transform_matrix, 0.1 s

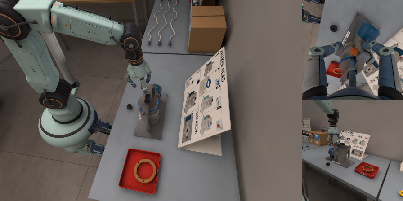R 384 42 176, 1 0 -100, 99 -10 1, 58, tips 0 -37 147, 33 18 147, -32 17 147. Camera 506 -439 731, -11 58 -81, 99 6 -9
matrix: 0.105 0.994 0.013 0.384 0.995 -0.105 -0.005 0.042 -0.003 0.014 -1.000 0.176; gripper: 0.058; thumb: 0.000 -0.037 0.147; index: 0.033 0.018 0.147; middle: -0.032 0.017 0.147

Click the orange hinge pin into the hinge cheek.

matrix: 0.104 0.994 0.013 0.384 0.995 -0.104 -0.005 0.042 -0.003 0.014 -1.000 0.177; gripper: 0.060; thumb: 0.000 -0.038 0.146; index: 0.033 0.019 0.146; middle: -0.033 0.019 0.147
